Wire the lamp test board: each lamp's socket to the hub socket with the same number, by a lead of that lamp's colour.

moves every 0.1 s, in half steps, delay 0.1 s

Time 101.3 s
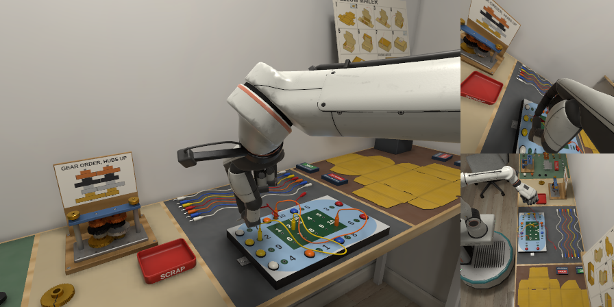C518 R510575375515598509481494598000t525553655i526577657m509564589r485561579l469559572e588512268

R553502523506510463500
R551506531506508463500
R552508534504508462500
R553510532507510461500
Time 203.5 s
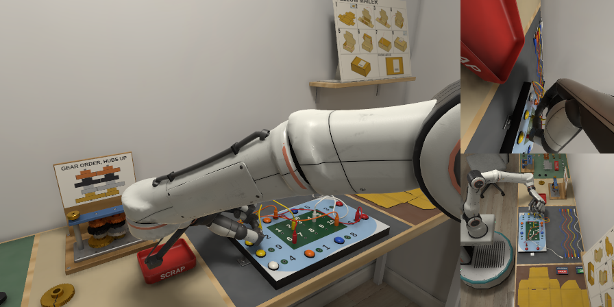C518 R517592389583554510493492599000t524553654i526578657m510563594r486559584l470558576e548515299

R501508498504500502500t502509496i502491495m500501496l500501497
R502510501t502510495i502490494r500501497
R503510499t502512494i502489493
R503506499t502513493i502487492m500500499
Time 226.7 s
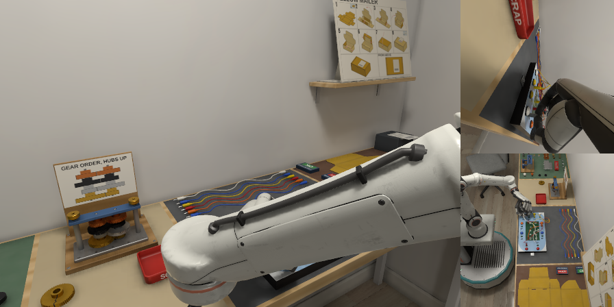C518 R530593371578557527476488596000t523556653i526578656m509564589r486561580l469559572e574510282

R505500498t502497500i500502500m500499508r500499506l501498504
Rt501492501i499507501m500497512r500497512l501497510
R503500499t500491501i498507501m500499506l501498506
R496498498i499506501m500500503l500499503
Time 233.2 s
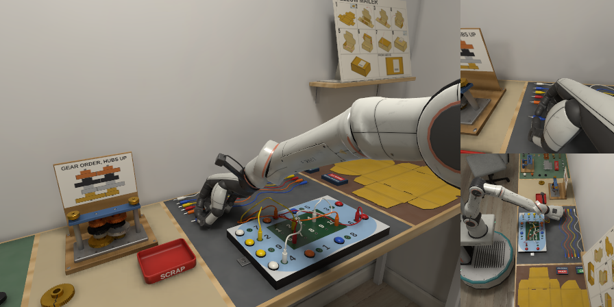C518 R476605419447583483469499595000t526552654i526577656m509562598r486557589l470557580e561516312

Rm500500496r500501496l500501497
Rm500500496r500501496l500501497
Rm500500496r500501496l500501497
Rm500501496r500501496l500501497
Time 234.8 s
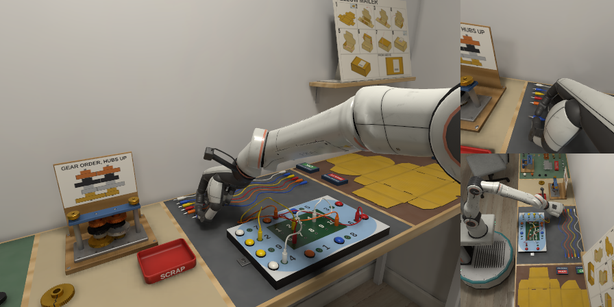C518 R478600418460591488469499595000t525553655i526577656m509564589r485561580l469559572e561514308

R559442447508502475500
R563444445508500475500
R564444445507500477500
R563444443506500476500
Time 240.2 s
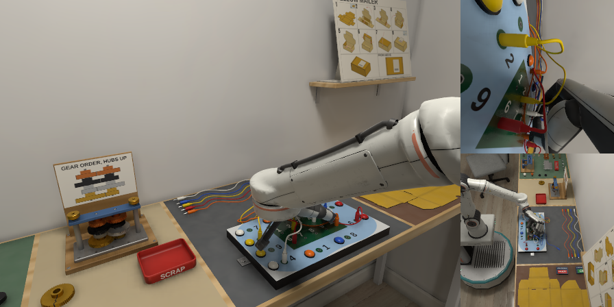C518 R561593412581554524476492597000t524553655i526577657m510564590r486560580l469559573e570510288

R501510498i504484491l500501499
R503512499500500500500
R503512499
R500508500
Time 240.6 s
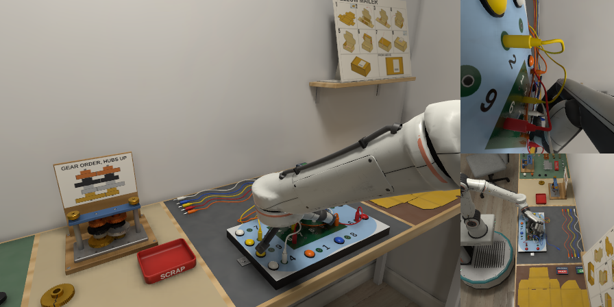C518 R561595411579555526476488596000t523554655i526577658m510564589r485561580l468560572e570510287

hold
hold
R503506499
hold
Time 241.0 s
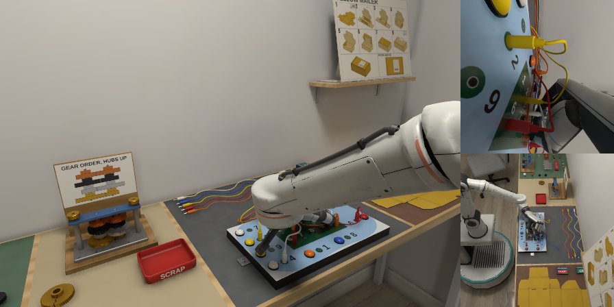C518 R561595411580555526476488596000t523554655i526577658m510564589r485561580l468560572e570510287

hold
R503504499
R503500499t503511494i503489493m499500503r500499502l501499502
Rt502502498i501499497m499499506r501497509l502497507
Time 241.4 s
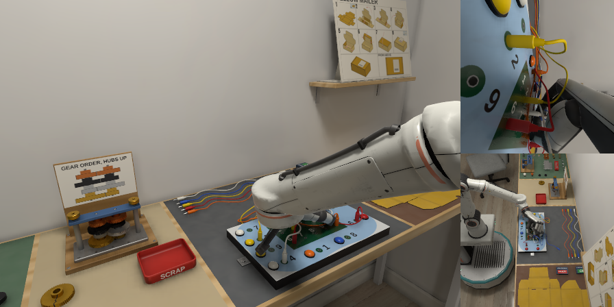C518 R561595411579555526476489596000t523554655i526577658m510564589r485561580l468560572e570510287

R503498499t501496500i499507499m500496512r500498507l501498508
R504492500t500495500i498508499m500497512r500498510l500498505
R506484501499500502500t500494500i498508500m500498507r500499507l500499502
R508482502t500496500i499503500m500500504r500498505l500500502
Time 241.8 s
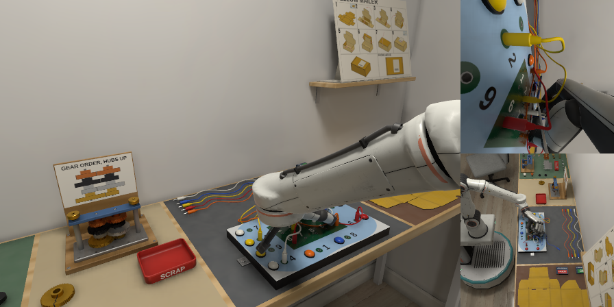C518 R561594411580555526476489597000t525550654i526584656m509560602r486558590l469557580e570510287

R508484502501498503500t500497500m500501502r500500502l501500502
R504490500i500499500l501500502
R503496499m500502501l501500502
Rt499501500l500500502
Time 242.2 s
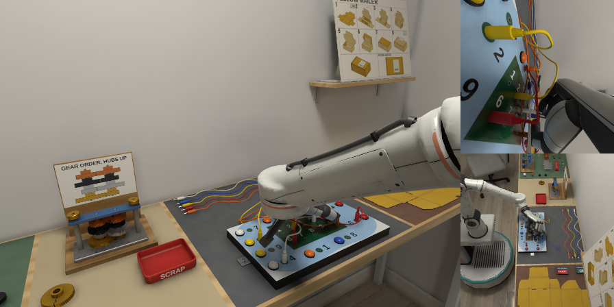C518 R562591412578556526476488596006t525546655i525585656m509561605r486557594l470556583e572510284

Rt499506500i501495500l500499502
hold
Ri500495500l501499501
Rt499504500i500495500
Ri500495500
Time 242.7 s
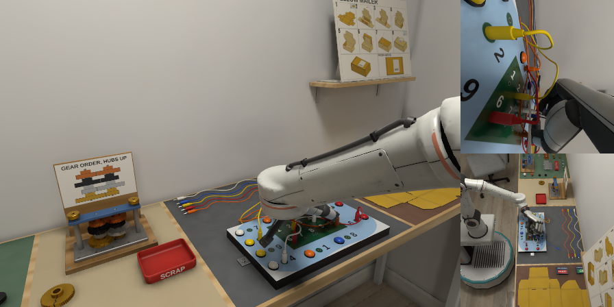C518 R562591412579556526476488596000t525551655i526580657m509562605r486557594l470555585e572510284

Rt499504500i501495500
Rt500502499i501497499
Rt500507496i501493496m500500497r500500497l500501497
Rt501512494i502488493m500499495r500500496l501500496
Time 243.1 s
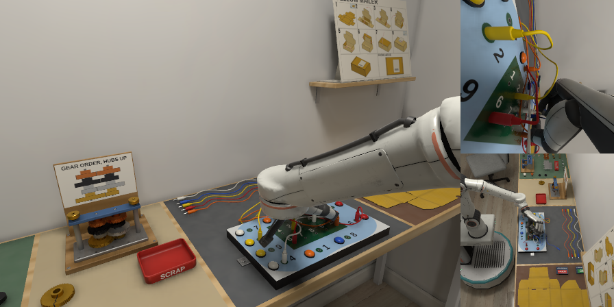C518 R562591412579556526476488596000t525552655i526578657m509562605r486557594l470555585e572510285

Rt501513494i502488493r500500496l501501496
R503502499m500500495r500500496l501501496
R503506499m500500495r500500496l501501496
R503510499r500501496
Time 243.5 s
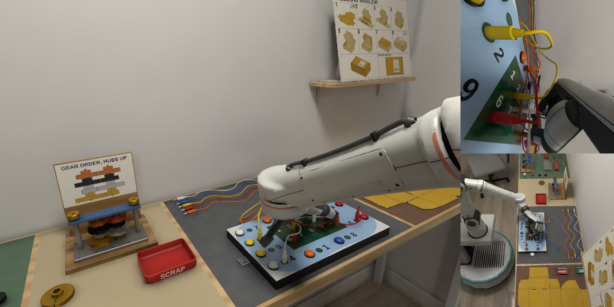C518 R562591412578556526476488596000t525554654i526576656m509562599r486557588l470557579e572510284

R504514500m500500496r500501496l500501497
R505518498m500500496r500501496l500501497
R507520499
R507520499m500501496r499501497l500501497
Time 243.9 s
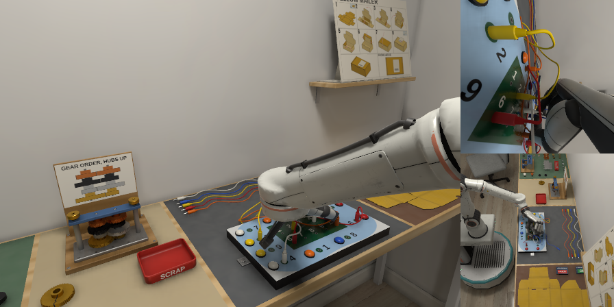C518 R562592412578556527476488596000t524554654i526577656m510562593r486558583l470558575e572510285

hold
Rr499502498
Rm500501498r500502498l500501499
hold
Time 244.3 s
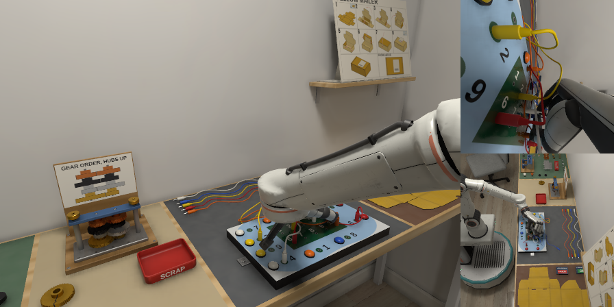C518 R562593412578556527476488596000t524554654i526577656m510563590r486559581l469559573e571510285

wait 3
R505508498t502510495i502489495r499501499
R505504498t502509496i502490496
R507502499t502506497i501495497m499499504r500500502l501499502
Rt501499499i500503499m499499508r500498505l501498504
R505502498t500494501i499508501m500497510r500497511l501497510
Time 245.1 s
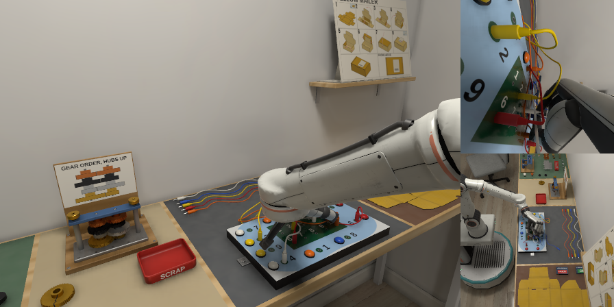C518 R562593412578556526476488596000t524554654i526577656m509563589r485560580l469560573e571510285

R504500497t500493501i499508501m500499511r500498507l501498506
R496498498t500493501i499507501l500499503
R488492496t500495501i499502500m500502505r500500503l500500502
R479472493m500501503
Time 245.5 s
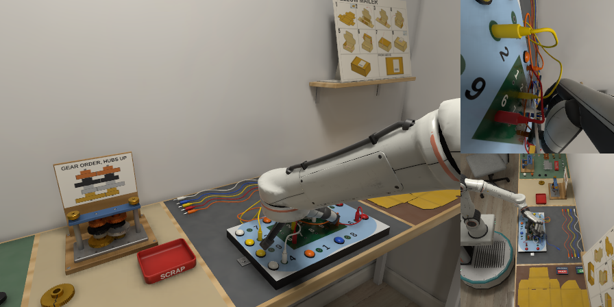C518 R562593412578556526476488596003t524549654i525586657m509561602r486558589l469556580e571510285

R475448492499502502500t500498500i500501500r500500503l501500502
R482432495498510508500r500500503l501500502
R491426500495520513500
R497434505495526518500l500499502
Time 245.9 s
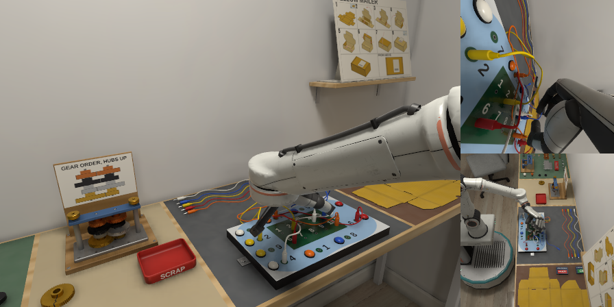C518 R558583410578558524479488597008t524545654i525587657m509562605r486557593l470556583e572510283

R502448510497528519500
R501468516497528519500
R500482522499530520500
R501490523500530518500t500501500l501500500
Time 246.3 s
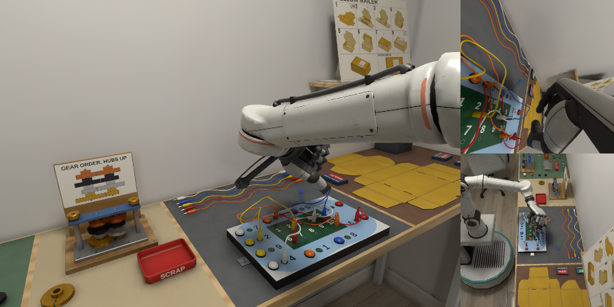C518 R557572411572570506501490599009t524545654i525588657m509562605r486557594l469555585e569510288

R501490523502530519500
R501490523503528520500
R503490524503528520500
R502492522506530519500
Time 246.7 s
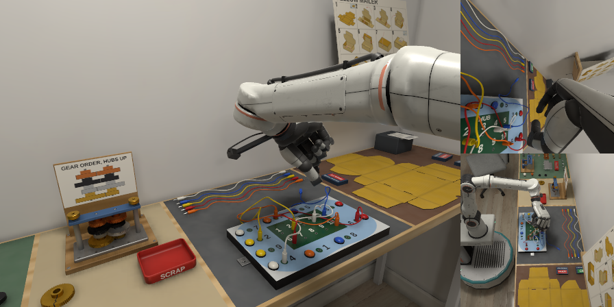C518 R556571416560580492525491596008t524545654i525588657m509562605r486557594l470555585e564511298

R502492522506528519500
R502492522507528517500
R502492522509528518500
R501494521510528516500
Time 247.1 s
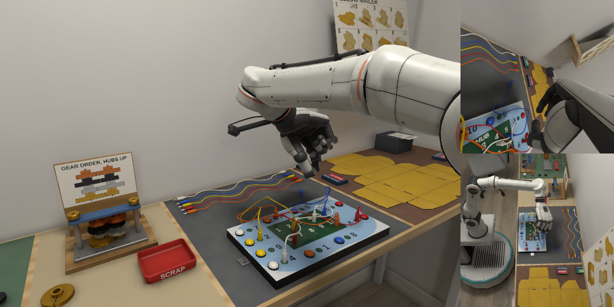C518 R556570420545588484547492588008t524546654i525588657m509562605r486557594l470555585e561514307

R503494520510530516500
R503498520511530517500
R502498519512528515500
R502500519513528514500
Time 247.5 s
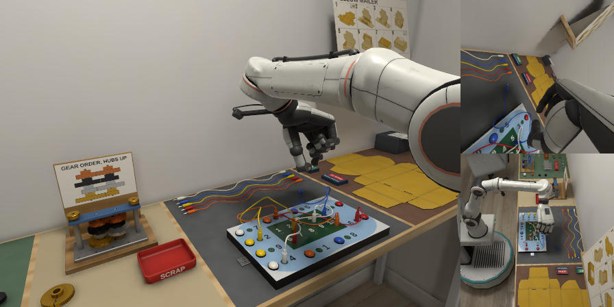C518 R555570425528594483567494574008t524546654i525588657m509562605r486557594l470555585e559517314

R501504521513530514500
R502504519516530513500
R502506519516528513500
R500506518517528511500
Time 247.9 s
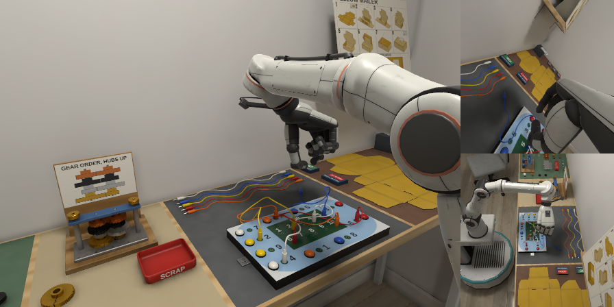C518 R554571430515598489582494556008t524546654i525588657m509562605r486557594l470555585e558519319

R499510520517530511500
R499510520518530509500
R500512518518530509500
R500514518519530507500
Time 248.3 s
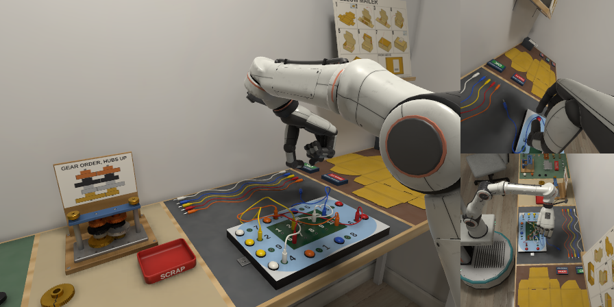C518 R553573435505600500593495535008t524546654i525588657m509562605r486557594l470555585e557521323

R500516518520530506500
R499518520520528506500
R499518520518528505500
R498518517519530503500
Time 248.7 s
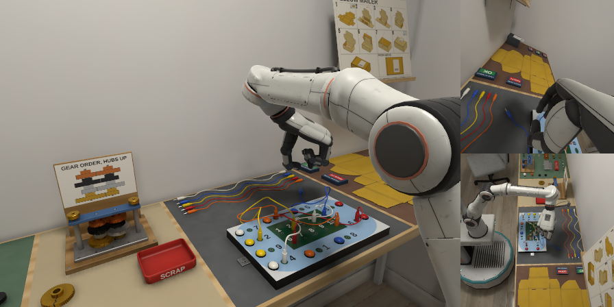C518 R553577441502599514599497512008t524546654i525588657m509562605r486557594l470555585e556523327

R497520519520530501500
R497520519521530499500
R499522520521530499500
R499520520521530499500
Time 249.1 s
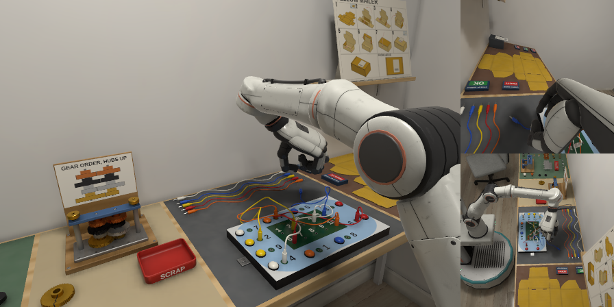C518 R552581446506596528599498489008t524546654i525588657m509562605r486557594l470555585e553527331

R499520520520530497500
R497524519519530494500
R497532514519530494500
R496538507519530494500
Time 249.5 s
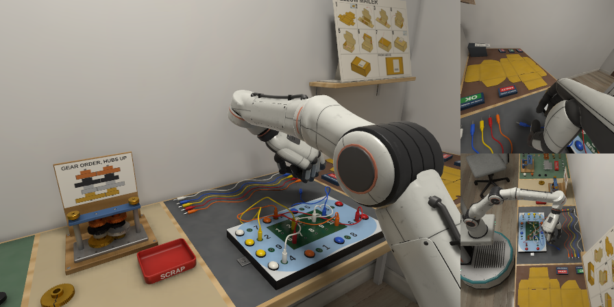C518 R552586451516590540594498466008t524546654i525588657m509562605r486557594l470555585e549533338

R498540504516528495500
R500534500512520495500
R501522498508512497500
R499510497503506499500
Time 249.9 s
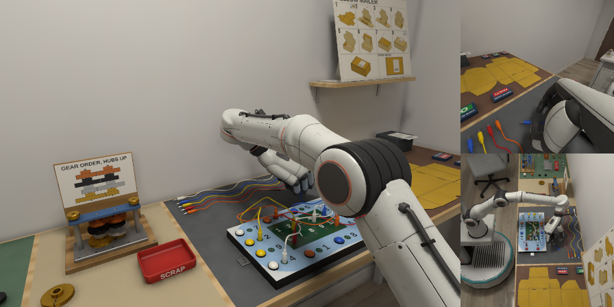C518 R552594453529584546585500448008t524546654i525588657m509562605r486557594l470555585e545540343

hold
R501498498500500500500
hold
hold
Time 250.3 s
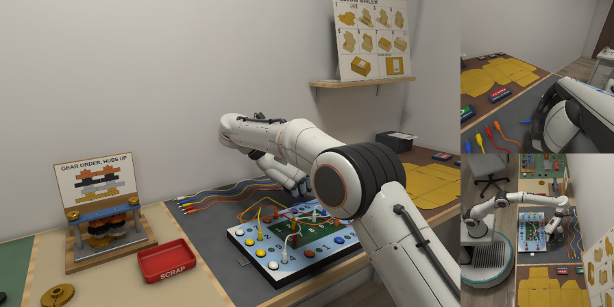C518 R552595453531583547584500445008t524546654i525588657m509562605r486557594l470555585e545541344

hold
R510500507
R517504515500502500500
R522514523
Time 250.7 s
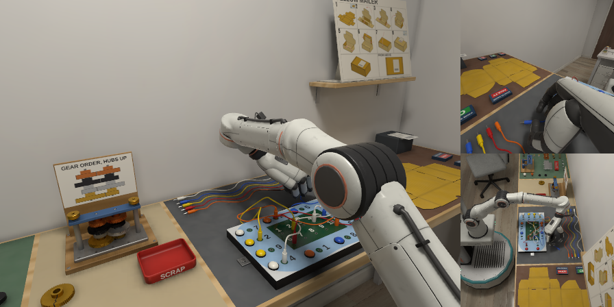C518 R553595454531583547584500445008t524546654i525588657m509562605r486557594l470555585e545541344

R523524525500502500500
R516532517500502500500
R506536505
R501528498
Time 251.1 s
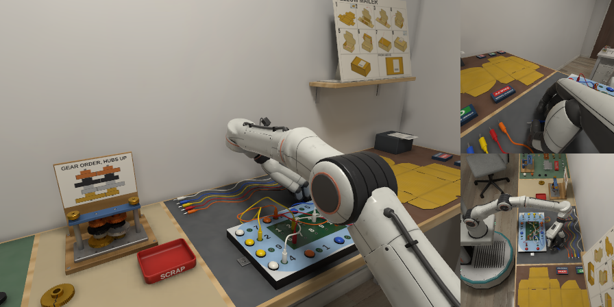C518 R557602459532583545582499443008t524546654i525588657m509562605r486557594l470555585e546546349

R499520497
R499510497
hold
R501506498t500502500i500498500
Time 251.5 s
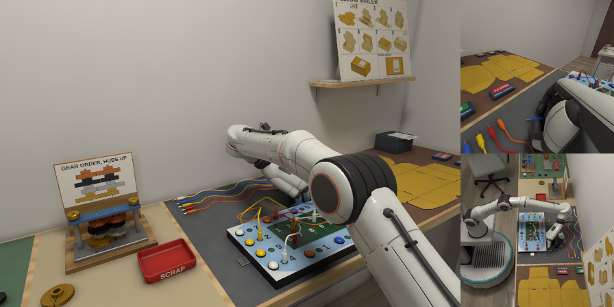C518 R557605459532583546583500444008t525546654i525587656m509562605r486557594l470555585e546547349

Rt500504500i500496500
hold
Rt499504501i500496501
Ri500496501
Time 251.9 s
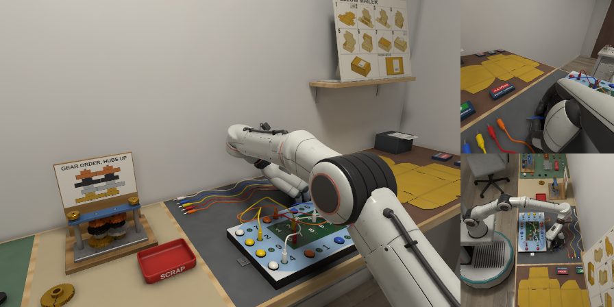C518 R557605459532583546583500444003t525549654i526584656m509562605r486557594l470555585e546547349

Rt499503500i500496500
Rt499503500i500495500
Rt499504500i501495500
Ri501495500
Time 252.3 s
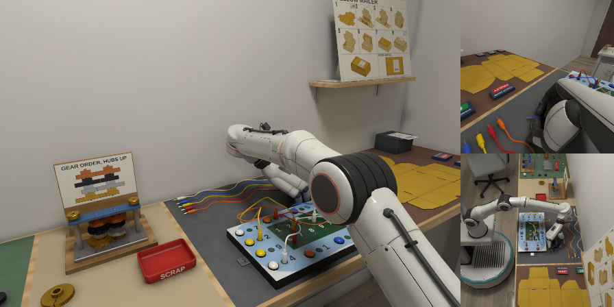C518 R557605459532583546583500444000t525552655i526580657m509562605r486557594l470555585e546547349

Rt499500499i500499499
Rt499503498i500497498m500500498r500500498l500500498
Rt500506497i501495497m500499495r500500496l501500496
Ri501494498r500500496
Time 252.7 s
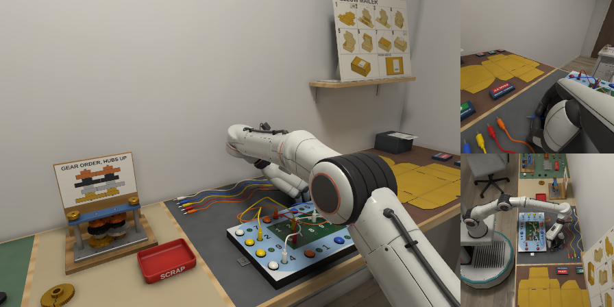C518 R557605459532583546583500444000t525552654i526578656m509562604r486557593l470555584e546547349

Rm500500495r500500496l501501496
Rm500500495r500500496l501501496
Rr500500496
Rm500500496r500501496l500501497
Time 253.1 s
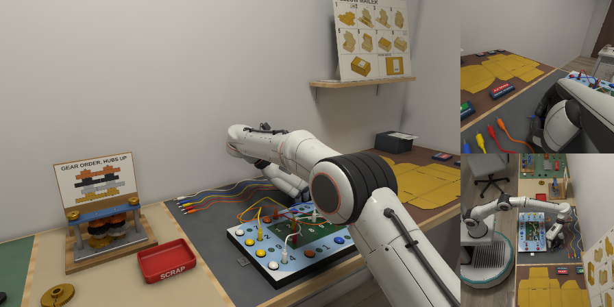C518 R557605459531583546583500444000t526552654i526577656m509561597r486557588l470556579e546546349

Rm500500496r500501496l500501497
hold
Rm500501496r500501496l500501497
hold
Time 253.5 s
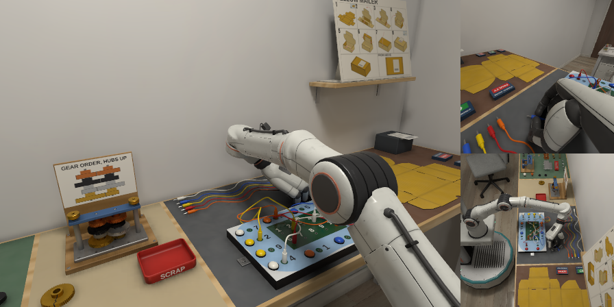C518 R557605459532583546583500444000t526553654i526577656m509561593r486558584l470558575e546546349

hold
Rm500502498r499502498l500501498
hold
hold
R501500498497498501500
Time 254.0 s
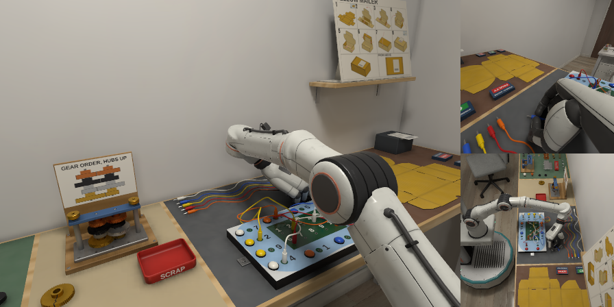C518 R557605459532583546583500444000t526553654i526577656m509564589r486560580l469559572e546546349

R501494498496492503500
R504482497491484504500
R505470496487476507500t499504498i500497498r500501499
R502464492484472510500t500505498i501496498
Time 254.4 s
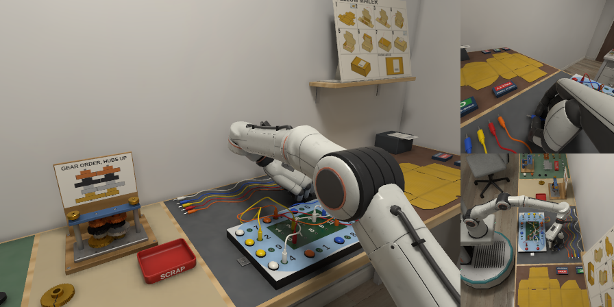C518 R557603459526586544587499451000t525553654i526577656m509564589r485560580l469559572e547544347

R500464487482470509500t500504498i501497498r500501500l500500501
R498464483481470506500t500505498i501496498
R498464481480470503500
R498466481480468503500t500506497i500495497l501500500
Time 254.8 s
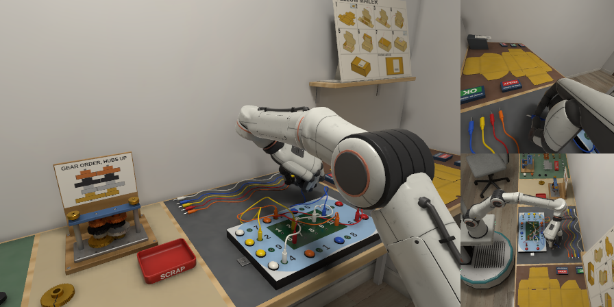C518 R556596455511593536596499472000t525553654i527577656m509564589r486561580l468559573e551536341

R498468481480470503500i501495497r500500499
R498466481481470502500
R497468480481470502500t500506498
R497468480482470500500
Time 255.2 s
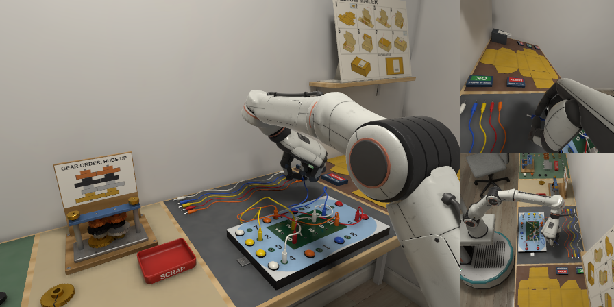C518 R555589451502597522600498496000t525553654i527577656m509564589r486561580l469559572e554530336

R496468482481470497500
R496468482479470496500
R498472483479470496500
R498474481482470495500
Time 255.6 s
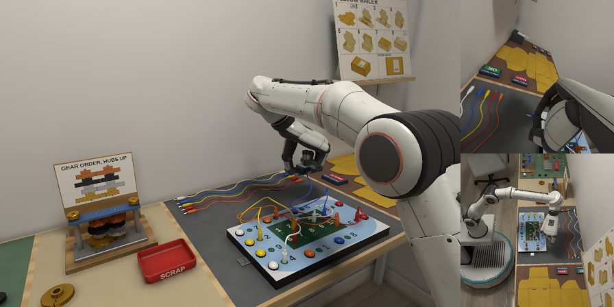C518 R554583446501600507598498519000t525553655i527577656m509564589r486561580l469559572e555528333

R497474480483470493500
R494478481482470491500
R493480483482470491500
R496482482482470491500
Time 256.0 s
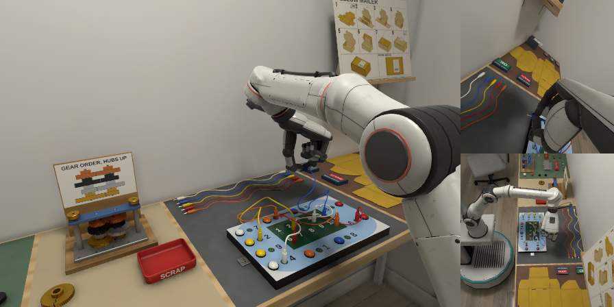C518 R553578442506600494591497542000t525553655i527577656m509564589r486561580l469559572e556526331

R497482480483470489500
R497486480486472488500
R494488481486472488500
R494488481486470488500
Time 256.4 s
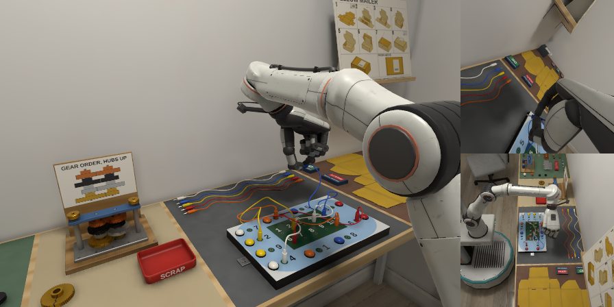C518 R552575437517597484579497561000t525553655i527577656m509564589r486561580l469559572e555524328

R494490481487470486500
R496494482488470485500
R494496481489470483500
R493498478490470484500
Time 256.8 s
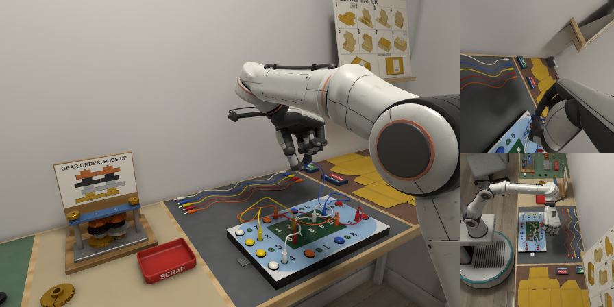C518 R552573433532592479562496578000t525553655i527577656m509564589r486561580l469559572e555522324

R493498478490472484500
R495500479491472482500
R494502481493470483500t501505498i500495498
R495502479493470483500t501506497
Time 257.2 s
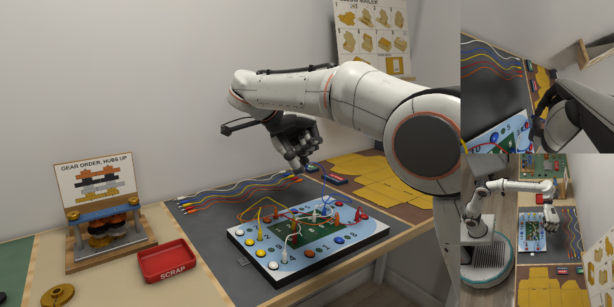C518 R551573429549585481542496591000t525553655i527577656m509564589r486561580l469559572e556519318

R493500478496472482500i501495497
R493502478496472482500
R493502478496470482500t501505498
R497508480498470481500t501505497
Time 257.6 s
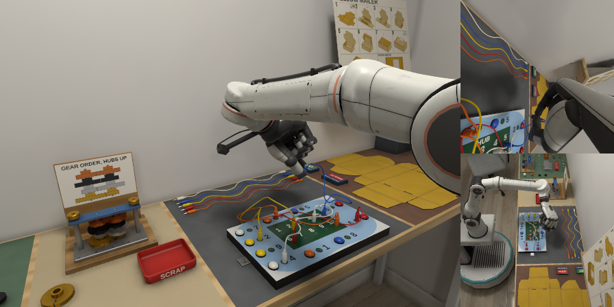C518 R550573426564577491520495598000t525553654i526577656m509564589r486561580l469559572e557515310

R495514479500470482500t501505498i501495498
R497530485500472482500t501504498i501496498
R498546490502476483500
R501556494503480486500t501503498i500497498m500500501
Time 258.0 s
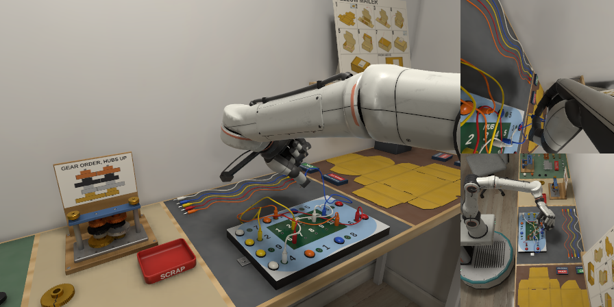C518 R550578423575566506497495600000t525553654i527577657m509564589r486561580l469559572e561513302

R502552496501482489500t500502499i500498499m500499502r500500501l501499502
R501538498499488493500m500499504r500499503l501499503
R501524498500492496500r500499503l501499503
R501512498m500499503r500499502
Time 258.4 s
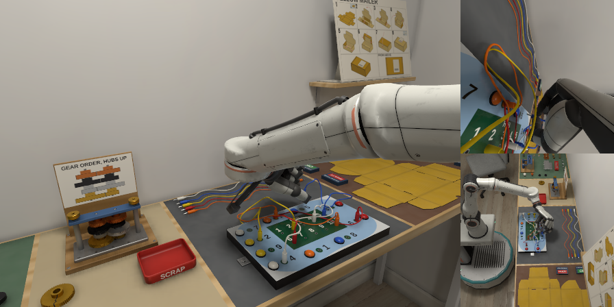C518 R550587423579560515485495599000t526553654i526577657m509563592r486560582l469558574e561512300

Rr500499501
Rm500500502l501500501
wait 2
R503502499498500495500
R503506499497500489500
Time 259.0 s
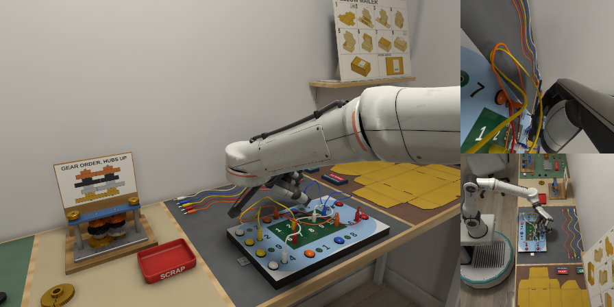C518 R550588423579560516484495599000t526553654i526577657m509563595r486559584l470558576e561512300

R503508499496500487500
R503508499496500487500
R503508499498500490500
R503510499
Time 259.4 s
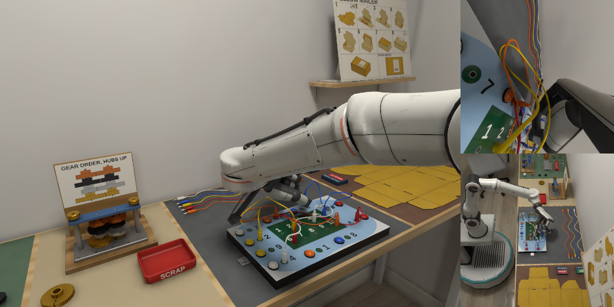C518 R550590423584553514484499599000t526553654i526577657m509563595r486559584l470558576e559513303

R503508499
R501506498
R499504497499500502500
R496500498500500504500
